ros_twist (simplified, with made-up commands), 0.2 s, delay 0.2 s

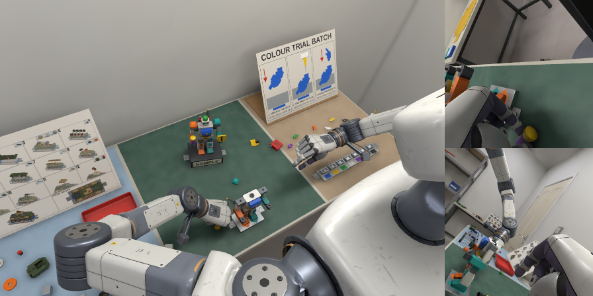R 386 -200 152, 6 71 -70, 6 70 71, 19, tips 15 23 124, 15 71 126, 7 43 74, -10 41 66, -21 39 59. L 386 102 16, 20 -15 -97, 60 80 0, 1, tips 15 -35 124, 16 -58 126, 6 -44 72, -10 -40 64, -21 -39 57. Base. Camera 40 340 960, 51 -34 -79, -50 -87 5

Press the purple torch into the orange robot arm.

right_twist: {linear: {x: 0.000, y: 0.000, z: 0.000}, angular: {x: 0.00, y: 0.00, z: 0.00}}
right_gripper: {position: 0.019}
right_thumb: {thumb_x: 0.000, thumb_y: 0.000, thumb_z: 0.000}
right_index: {index_x: 0.000, index_y: 0.000, index_z: 0.000}
right_middle: {middle_x: 0.000, middle_y: 0.000, middle_z: 0.000}
right_ring: {ring_x: 0.000, ring_y: 0.000, ring_z: 0.000}
right_little: {little_x: 0.000, little_y: 0.000, little_z: 0.000}
left_twist: {linear: {x: 0.000, y: 0.002, z: 0.050}, angular: {x: 0.00, y: 0.00, z: 0.00}}
left_gripper: {position: 0.000}
left_thumb: {thumb_x: 0.000, thumb_y: 0.000, thumb_z: 0.000}
left_index: {index_x: 0.000, index_y: 0.000, index_z: 0.000}
left_middle: {middle_x: 0.000, middle_y: -0.001, middle_z: -0.013}
left_ring: {ring_x: 0.000, ring_y: 0.001, ring_z: -0.013}
left_little: {little_x: -0.003, little_y: 0.000, little_z: -0.007}
cmd_vel: {linear: {x: 0.000, y: 0.000}, angular: {z: 0.00}}
